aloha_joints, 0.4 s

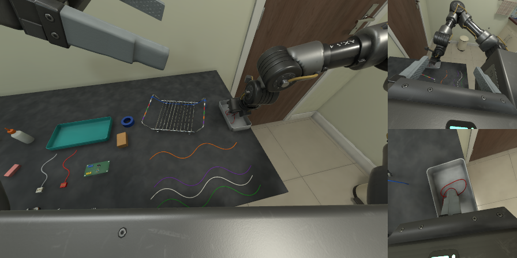R joints 111 30 -115 125 -65 -22 -6, 534 -189 830, 48 7 -87, 15 -99 0, 0. L joints 112 38 -38 137 -62 20 -41, 312 43 1207, 16 -88 -44, -99 -14 -9, 110. Torso joints 575. Camera 123 -1 1261, 59 -1 -81, -1 -100 0
[1.952, 0.658, -0.661, 2.392, -1.083, 0.342, -0.713, 1.00, 1.941, 0.528, -2.007, 2.190, -1.136, -0.383, -0.113, 0.00, 0.575]

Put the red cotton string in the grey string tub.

[1.952, 0.658, -0.661, 2.392, -1.083, 0.342, -0.713, 1.00, 1.939, 0.528, -2.007, 2.189, -1.135, -0.384, -0.115, 0.24, 0.575]
